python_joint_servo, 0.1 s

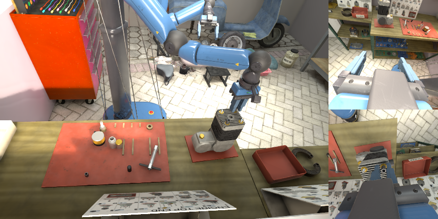R joints 6 47 58 0 -104 -133, 683 -283 238, 0 0 -100, 80 60 0, 21. L joints 30 -6 126 63 -111 -68, 408 189 278, 33 -77 -54, -92 -39 0, 94. Torso joints 775. Base. Camera 612 -946 803, -24 65 -72, 90 43 8
right.servo_j([0.112, 0.814, 1.010, 0.003, -1.821, -2.327])
right.gripper.move(0.021)
left.servo_j([0.522, -0.106, 2.192, 1.100, -1.933, -1.180])
left.gripper.move(0.094)
torso.move(0.775)
base.move(0.000, 0.000, 0.000)

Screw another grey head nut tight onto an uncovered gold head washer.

right.servo_j([0.111, 0.815, 1.010, 0.002, -1.821, -2.324])
right.gripper.move(0.000)
